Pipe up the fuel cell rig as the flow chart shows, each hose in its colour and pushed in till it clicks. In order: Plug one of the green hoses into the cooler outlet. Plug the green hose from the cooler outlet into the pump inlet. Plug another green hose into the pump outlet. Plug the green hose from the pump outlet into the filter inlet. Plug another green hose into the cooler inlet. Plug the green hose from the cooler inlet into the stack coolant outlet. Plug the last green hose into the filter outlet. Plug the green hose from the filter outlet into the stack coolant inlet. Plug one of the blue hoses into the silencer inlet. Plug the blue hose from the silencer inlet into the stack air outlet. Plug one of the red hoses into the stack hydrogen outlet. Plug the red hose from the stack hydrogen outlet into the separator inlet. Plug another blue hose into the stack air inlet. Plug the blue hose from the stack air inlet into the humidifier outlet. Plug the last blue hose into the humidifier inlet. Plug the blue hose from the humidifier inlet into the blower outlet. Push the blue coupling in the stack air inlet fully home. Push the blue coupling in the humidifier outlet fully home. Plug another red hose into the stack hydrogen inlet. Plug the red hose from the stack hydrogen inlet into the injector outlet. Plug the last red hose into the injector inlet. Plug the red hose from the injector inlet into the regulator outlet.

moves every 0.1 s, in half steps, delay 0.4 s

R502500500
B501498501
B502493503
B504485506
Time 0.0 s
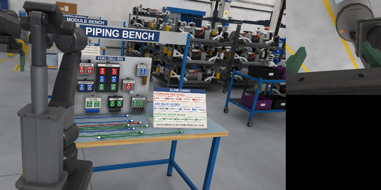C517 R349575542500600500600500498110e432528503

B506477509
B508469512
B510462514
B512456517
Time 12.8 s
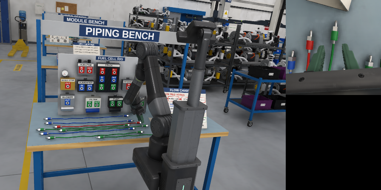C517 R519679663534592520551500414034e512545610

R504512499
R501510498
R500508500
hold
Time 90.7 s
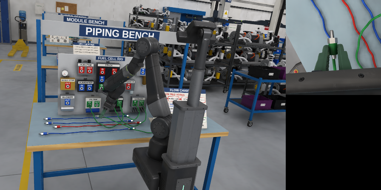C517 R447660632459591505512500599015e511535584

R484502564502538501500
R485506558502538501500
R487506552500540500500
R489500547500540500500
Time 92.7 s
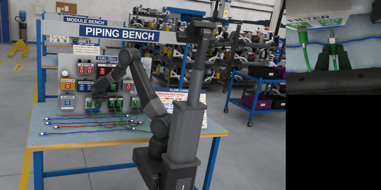C517 R435666682487592537594499533015e488554605

R496500515
R498498514
R499498512
R499498512
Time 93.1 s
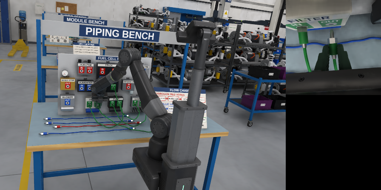C517 R435666683487592537594500533015e488555605

R497500510
hold
R499500504501498502500
hold
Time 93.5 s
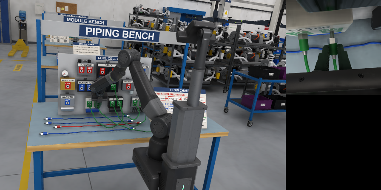C517 R434666685487592538594499533015e487557607

hold
R498500508502500501500
R496500515
R493500523
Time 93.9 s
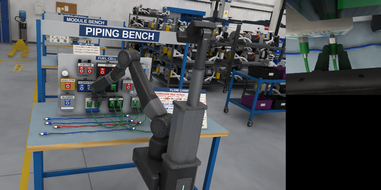C517 R434666686487591538594500533015e487557607

R490500528
hold
R492500519
hold
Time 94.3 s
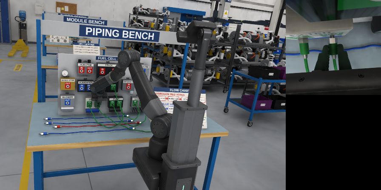C517 R433666687487591538594499533015e487558608

hold
R498500508503500503500
R501500496501500502500
R504500495
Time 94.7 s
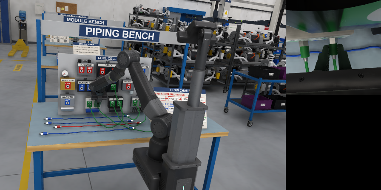C517 R433666688488592537594499533015e486558609

R504498495500500500500
R503498497
hold
hold
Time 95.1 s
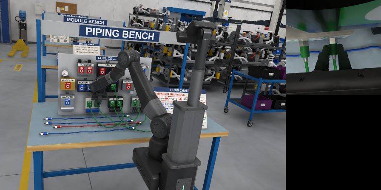C517 R433666688487592538594500533015e487557608

R502500501
R501500502500500500515
hold
R499500502
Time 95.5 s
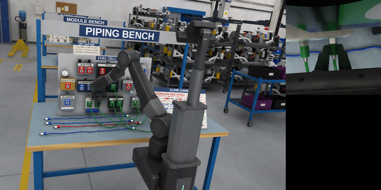C517 R433666688487592538594500533015e487558608

hold
hold
hold
hold
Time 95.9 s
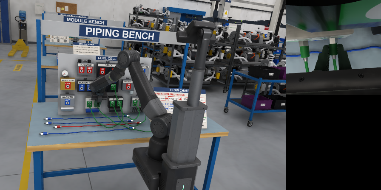C517 R433666688487592538594500533028e487558608

hold
R509472484500502500500
R518450466500506500503
R534452441502518501500
R546472426502530501500
R551486417502538501500
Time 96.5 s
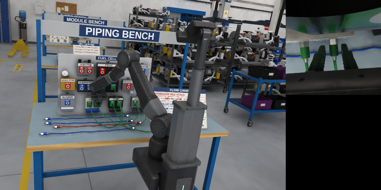C517 R433666688487592537594500533030e487557607

R555492418502540501500
R557496419502540501500
R559498419502538501500
R564500423500538500500
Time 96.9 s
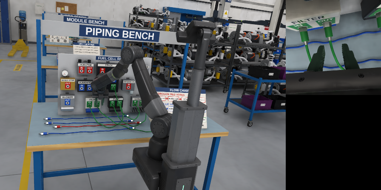C517 R440658675493591540598500518033e494547597

R569502428500540500500
R574504438500540500500
R580506448500540500500
R588508457500538500500
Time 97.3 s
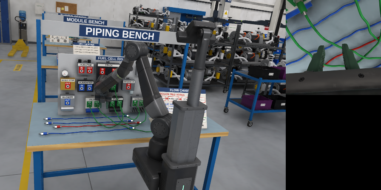C517 R452658658504591542599500489033e499541587

R592510464501538498500
R595510473501540498500
R597512480500540500500
R600514487500538500500
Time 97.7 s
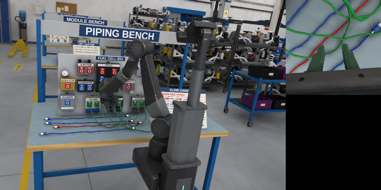C517 R468659646516590539592501461033e505537582

R600514492500538500500
R599512497500540500500
R600514500498540499500
R601516502499538498500
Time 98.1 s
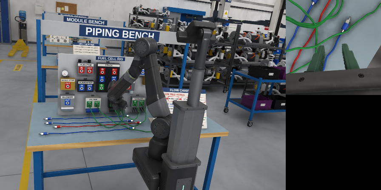C517 R488661640527590534577501436033e511535582

R601514504501538498500
R599514504500538500500
R598512506500538500500
R594512506500536500500
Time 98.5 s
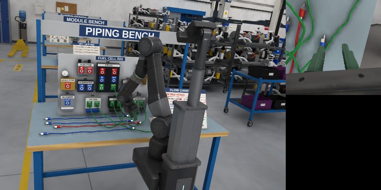C517 R509665640535591524556500417033e516534586

R586512506500534500500
R563520504501526498500
R541526503501516498500
R518518503
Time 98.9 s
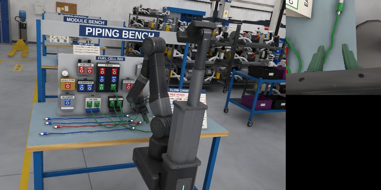C517 R530668641540591513530500405033e522535593

hold
hold
R501498498500500500500
hold
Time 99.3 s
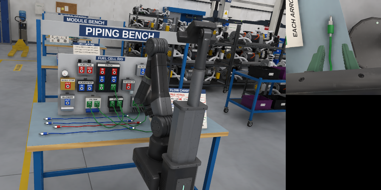C517 R542672642542591506514500401033e524537600

R512508503499496502500
R531526509501488504500
R542542512500486506500
R540552512499488504500
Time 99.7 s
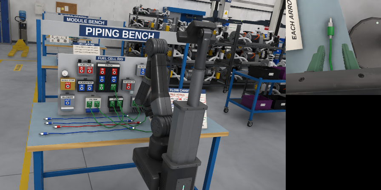C517 R542672642542591506514500401033e524537600

R531548509499494502500
R520538504
R513524500
R506514500
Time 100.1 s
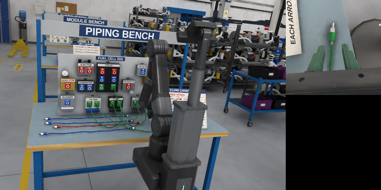C517 R548679644539592508521500402033e527541609

R504506499
R502502499500498500500
R501500498
hold
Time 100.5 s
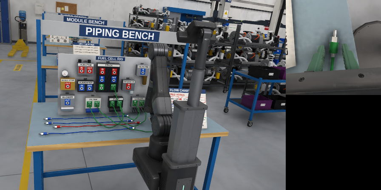C517 R552686645538592509523500403033e528545617

R498498499500500500467
hold
R501498498
hold
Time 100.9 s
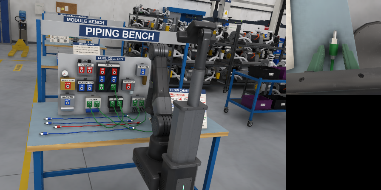C517 R553687645538592509523500403033e529545618

hold
hold
hold
hold
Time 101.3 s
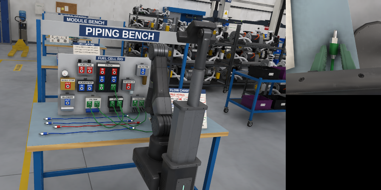C517 R553687645538592509524500403016e528545617

R494468500502498501500
R485436502502496501500
R466416501500490500500
R449412502498482499500
R437410502498478499500
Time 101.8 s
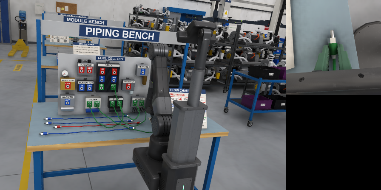C517 R553686645538592509523500403016e528543615

R434412504500474500500
R432414505500470500500
R432416505499468502500
R427420506499466502500
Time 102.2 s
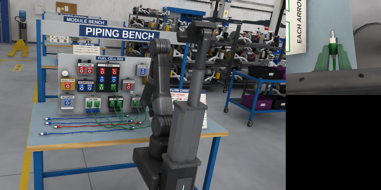C517 R544668646537592513533500406016e529533593

R425424507500464500500
R424428509498462499500
R422434509498462499500
R421438513500462500500
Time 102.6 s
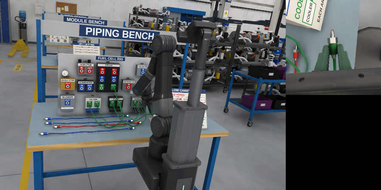C517 R530650647533592521553500415016e534529575

R420444516500462500500
R417452520499464502500
R416460524499464502500
R415468527499462502500
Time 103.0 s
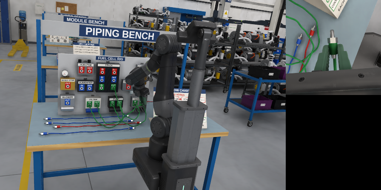C517 R513635649526592529574500433016e537528568

R413476533499462502500
R412486537500462500500
R411494541500462500500
R411502543499462502500
